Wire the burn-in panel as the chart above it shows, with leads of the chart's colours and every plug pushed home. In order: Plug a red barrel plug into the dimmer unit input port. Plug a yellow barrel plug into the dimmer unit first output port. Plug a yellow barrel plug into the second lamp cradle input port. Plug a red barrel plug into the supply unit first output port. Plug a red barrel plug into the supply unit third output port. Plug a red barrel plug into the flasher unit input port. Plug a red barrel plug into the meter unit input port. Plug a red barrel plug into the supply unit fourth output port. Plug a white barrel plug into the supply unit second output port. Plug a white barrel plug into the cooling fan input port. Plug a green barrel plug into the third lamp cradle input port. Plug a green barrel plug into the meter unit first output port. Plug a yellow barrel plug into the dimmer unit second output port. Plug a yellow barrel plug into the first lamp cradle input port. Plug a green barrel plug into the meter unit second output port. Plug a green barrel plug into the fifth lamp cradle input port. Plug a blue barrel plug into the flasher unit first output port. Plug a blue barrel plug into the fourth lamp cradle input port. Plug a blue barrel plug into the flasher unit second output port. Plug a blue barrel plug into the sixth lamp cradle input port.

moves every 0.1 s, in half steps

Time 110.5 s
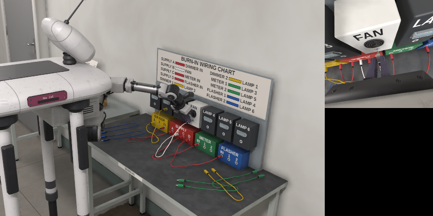C521 R548691710543582538566500425010e433639696

R521498518e523496498
R523500519
R526500522
R524500521
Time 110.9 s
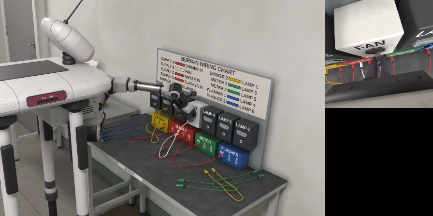C521 R551690712542583537566500425010e437639695

R518502515504500495500
R512502510
R506502505
R505502504
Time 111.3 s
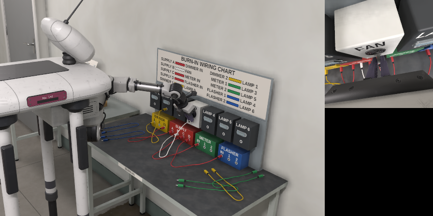C521 R551690713542582538566500425010e437639695

hold
hold
R500502500500500500500
hold
hold
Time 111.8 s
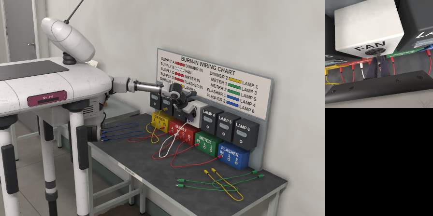C521 R551690713543582538566500425010e436639696

hold
R502502501500500500527
hold
hold
hold
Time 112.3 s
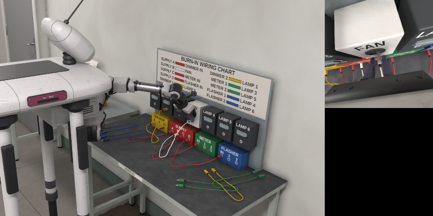C521 R551691713543582538566500425027e437639696

hold
hold
R498498499
R489490491501500498500
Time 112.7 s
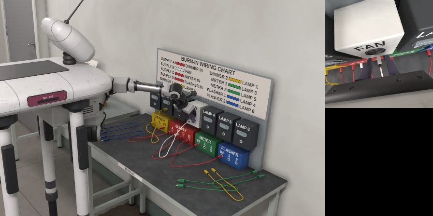C521 R551691713543582538566500425037e436639696

R477478481
R457472464
R442476448e447474492
R431492433e440474491
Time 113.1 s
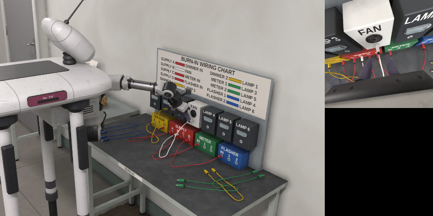C521 R542686704543581539566500425037e429636695

R430506422e445480490
R465518411500498500500
R513524407500494500500e549516507
R553524406499494502500e596526510
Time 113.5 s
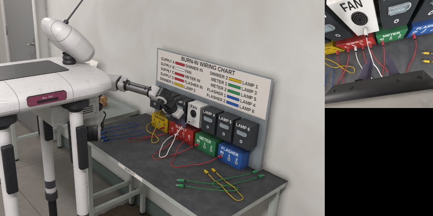C521 R538689687543581540568500427037e426634694

R568524411499494502500
R571518413500492500500
R572516412500492500500e619498480
R572520414500492500500e620500470
